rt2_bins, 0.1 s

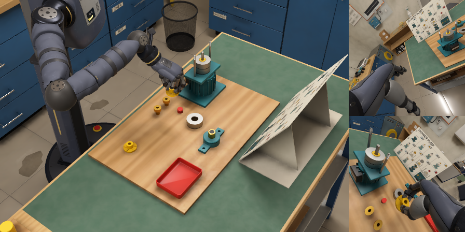R 499 -203 162, 0 0 -100, 100 9 0, 15, tips 16 31 124, 24 61 125, 6 60 125, -10 43 56, -22 41 51. L 392 328 331, 0 0 -100, -99 17 0, 96, tips 15 12 123, 21 -106 124, 4 -106 125, -13 -107 122, -28 -104 102. Base. Camera 908 -1399 1261, -23 68 -70, 96 29 -3

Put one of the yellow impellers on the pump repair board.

0 126 122 110 128 128 128 254 128 128 128 128 128 128 128 128 128 128 128 128 128 128 128 128 128 128 128 128 128 0 128 128 128 128 128 128 128 128 128 128 128 128 128 128 128 128 128 128
